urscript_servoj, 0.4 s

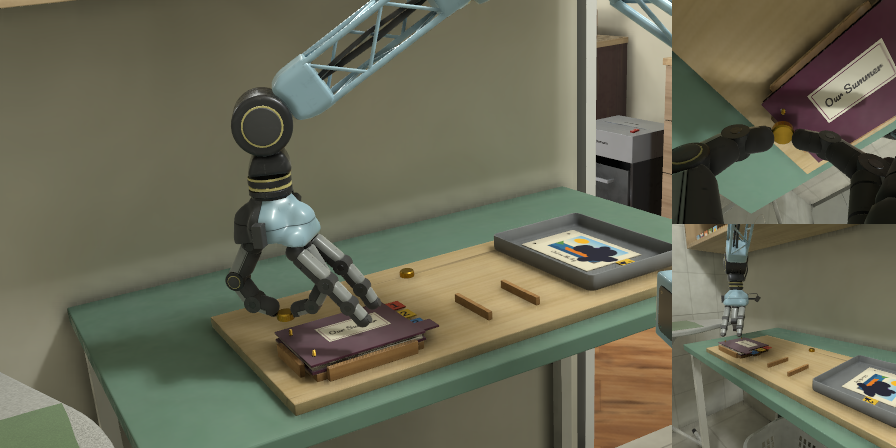R joints -34 52 45 87 -40 59 -158, 420 659 86, 0 -1 -100, -39 -92 1, 17, tips 0 -22 158, 30 119 160, 0 18 160, -30 122 159. Torso joints 475. Camera -702 654 574, 95 -6 -31, -10 -99 -9
servoj([-0.5847, 0.9068, 0.7790, 1.5184, -0.7059, 1.0231, -2.7591])
rq_move(226)
set_thumb([0.000, -0.022, 0.158])
set_index([0.030, 0.119, 0.160])
set_middle([0.000, 0.018, 0.160])
set_ring([-0.030, 0.122, 0.159])
set_torso([0.475])

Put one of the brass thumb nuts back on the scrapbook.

servoj([-0.5790, 0.9202, 0.7724, 1.5149, -0.7127, 1.0135, -2.7674])
rq_move(251)
set_thumb([0.000, -0.019, 0.156])
set_middle([0.000, 0.014, 0.158])
set_ring([-0.030, 0.123, 0.159])
